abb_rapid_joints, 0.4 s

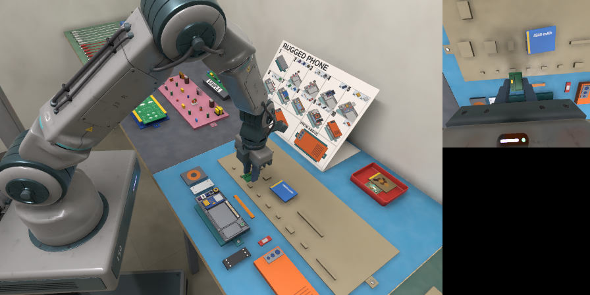R joints -2 43 27 112 -35 33 24, 491 190 878, 0 0 -100, 49 -87 0, 27. Torso joints 575. Base. Camera 378 -395 1523, 3 74 -68, 100 -5 0
MoveAbsJ [-2.3,43.4,27.2,112.1,-35.4,32.9,23.9], vmax, fine, tool0;
g_MoveTo 26.8;
Set_torso [575.4];
Set_base [0.0,0.0,0.0];

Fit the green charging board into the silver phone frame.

MoveAbsJ [6.9,37.8,25.1,124.5,-37.4,25.3,18.5], vmax, fine, tool0;
g_MoveTo 0.0;
Set_base [0.1,0.0,0.0];
